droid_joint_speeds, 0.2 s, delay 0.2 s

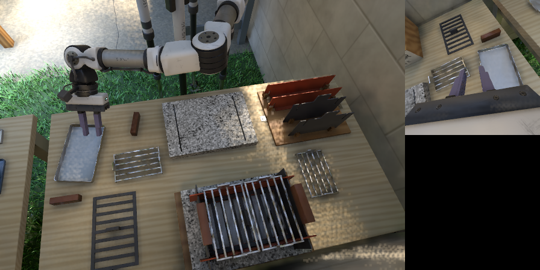R joints 52 99 99 90 122 89 -101, 286 -657 136, 49 -46 -74, -69 -72 -1, 30. Torso joints 628. Base. Camera 753 -642 824, -30 31 -90, 68 74 3

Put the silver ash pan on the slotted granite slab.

[0.03, -0.01, 0.01, -0.04, 0.01, -0.01, 0.00, 0.73, 0.000, 0.000, 0.000, 0.00]
